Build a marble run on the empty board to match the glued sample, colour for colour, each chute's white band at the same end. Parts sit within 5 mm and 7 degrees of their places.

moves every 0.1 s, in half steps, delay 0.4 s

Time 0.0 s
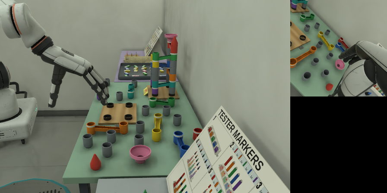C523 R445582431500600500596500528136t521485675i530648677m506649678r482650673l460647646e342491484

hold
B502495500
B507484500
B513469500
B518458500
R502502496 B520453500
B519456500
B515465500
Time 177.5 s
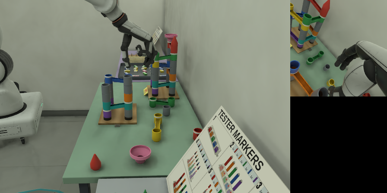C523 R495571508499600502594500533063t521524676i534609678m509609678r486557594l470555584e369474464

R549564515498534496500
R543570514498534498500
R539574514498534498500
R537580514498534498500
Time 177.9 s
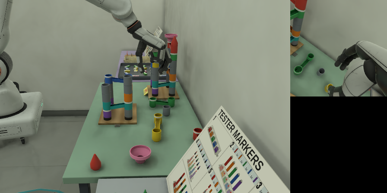C523 R511582513499600501600501504063t521524676i534609678m509609678r486557594l470555584e389479473

R535584511498534498500
R529582509498532498500
R523576508498526498500
R516564505498520498500
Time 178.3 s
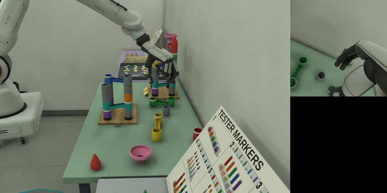C523 R520596516499600501598501480063t521524676i534609678m509609678r486557594l470555584e400485479

R510552503498514498500
R504536500498508498500
R498520498500504498500
R498508498500502498500
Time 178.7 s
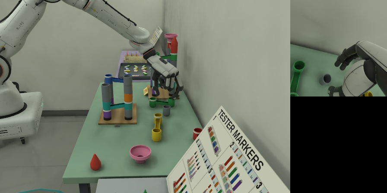C523 R527614519499600500591501458063t521524676i534609678m509609678r486557594l470555584e415497489

hold
hold
R496510500t500501500i500499500m500499500
R496522500t500505500i500495500m500495500
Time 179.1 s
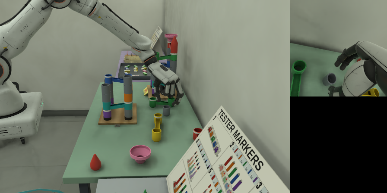C523 R528620519500600500589500454063t521524676i534609678m509609678r486557594l470555584e417500491

R496532500
R498532500t500504500i500495500m500495500
R498528500502500498500t500504500i500495500m500495500
R498520498i500495500m500495500
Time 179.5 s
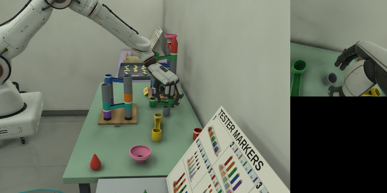C523 R527622519500600500589500454062t521525676i534608678m509608678r486557594l470555584e418501491

R498514498t500503500i500495500m500495500
R498508498500500500500t500504500i500495500m500495500
Rt500504500i500495500m500495500
Rt500504500i500495500m500495500
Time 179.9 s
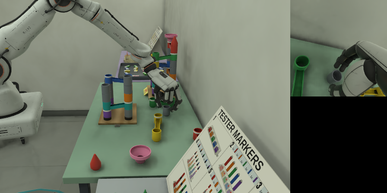C523 R527628519501600500589500454049t521531676i534601678m509601678r486557594l470555584e420504492

Rt500504500i500495500m500495500
Rt500504500i500495500m500495500
Rt499500500i500495500m500495500
Rt500503499i500499499m500499499r500500499
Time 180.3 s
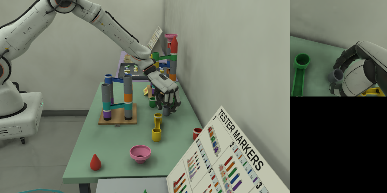C523 R527630519500600500589500454037t521536677i534593678m509593678r486557594l470555584e421505492

Rt501510498i499498499m500498498r500500497l500501498
Rt502516497i499496499m500496498r500500496l501500496
R500496500t501515497i499493499m499494498r500500496l501501496
R500480500t501514497i499491498m499492498r500500496l501501496
